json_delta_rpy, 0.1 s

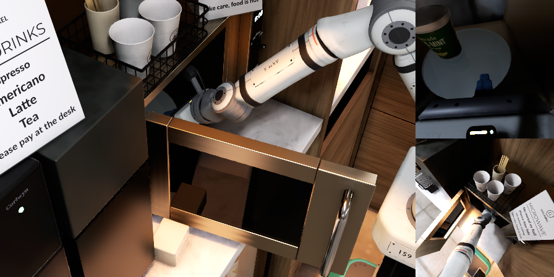R 208 -646 15, -7 -77 -63, -100 9 0, 0. Camera 1038 -76 970, -61 -34 -71, -51 86 3

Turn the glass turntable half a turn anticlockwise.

{"arm": {"position": {"x": -8.5, "y": -6.2, "z": 0.0}, "rotation": {"roll": -0.1, "pitch": 0.2, "yaw": -0.3}}}
